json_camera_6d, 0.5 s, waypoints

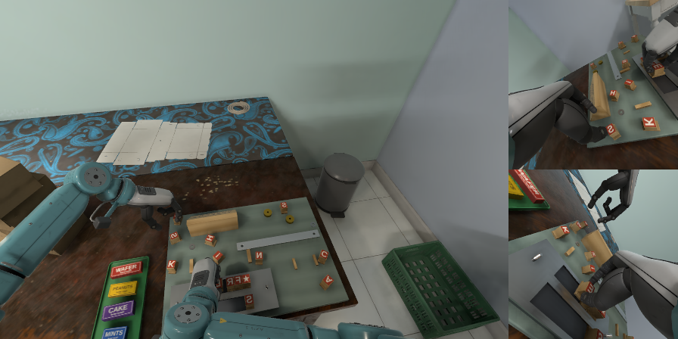R -90 277 582, 25 53 81, -18 -79 58, 9, tips 16 29 124, 16 62 125, 6 45 63. L -234 143 643, 7 78 63, -86 37 -36, 20, tips 15 -22 124, 15 -72 126, 6 -43 74. Base. Camera 1419, 0 -70 -72
{"right": {"position": [-0.090, 0.277, 0.582], "rotation": [-0.951, 0.293, 0.101, -0.183, -0.792, 0.582], "gripper": 0.009, "thumb": [0.016, 0.029, 0.124], "index": [0.016, 0.062, 0.125], "middle": [0.006, 0.045, 0.063]}, "left": {"position": [-0.234, 0.143, 0.643], "rotation": [0.510, 0.513, -0.690, -0.857, 0.369, -0.359], "gripper": 0.020, "thumb": [0.015, -0.022, 0.124], "index": [0.015, -0.072, 0.126], "middle": [0.006, -0.043, 0.074]}, "base": [0.000, 0.000, 0.000]}

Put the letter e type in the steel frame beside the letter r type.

{"right": {"position": [-0.083, 0.284, 0.586], "rotation": [-0.955, 0.281, 0.101, -0.172, -0.795, 0.582], "gripper": 0.000, "thumb": [0.017, 0.039, 0.122], "index": [0.017, 0.052, 0.122], "middle": [0.006, 0.045, 0.063]}, "left": {"position": [-0.234, 0.143, 0.643], "rotation": [0.510, 0.513, -0.690, -0.857, 0.369, -0.359], "gripper": 0.020, "thumb": [0.015, -0.022, 0.124], "index": [0.015, -0.071, 0.126], "middle": [0.006, -0.043, 0.074]}, "base": [0.000, 0.000, 0.000]}
